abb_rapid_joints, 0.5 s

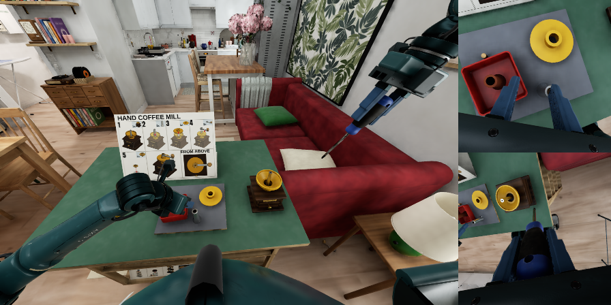R joints 109 72 -78 94 -67 109 -146, 412 -370 1236, 6 29 -96, -6 -96 -29, 33. L joints 34 40 -51 129 -141 87 34, 407 107 960, 41 -26 -88, -52 -85 0, 40. Torso joints 469. Base. Head -6 40. Camera 114 -9 1407, 76 -8 -64, -11 -99 0
T_ROB_R: MoveAbsJ [109.1,72.3,-78.1,93.8,-66.8,108.7,-145.9], vmax, fine, tool0;
T_ROB_R: g_MoveTo 32.6;
T_ROB_L: MoveAbsJ [34.0,40.2,-50.5,129.0,-140.7,86.8,33.6], vmax, fine, tool0;
T_ROB_L: g_MoveTo 39.8;
Set_torso [469.5];
Set_base [0.0,0.0,0.0];
Set_head [-6.1,40.1];

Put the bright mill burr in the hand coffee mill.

T_ROB_R: MoveAbsJ [109.1,72.3,-78.1,93.8,-66.7,108.7,-145.9], vmax, fine, tool0;
T_ROB_R: g_MoveTo 0.0;
T_ROB_L: MoveAbsJ [35.1,36.1,-53.5,128.6,-141.2,89.6,33.8], vmax, fine, tool0;
Set_base [-0.1,-0.1,0.0];
Set_head [-6.3,40.0];
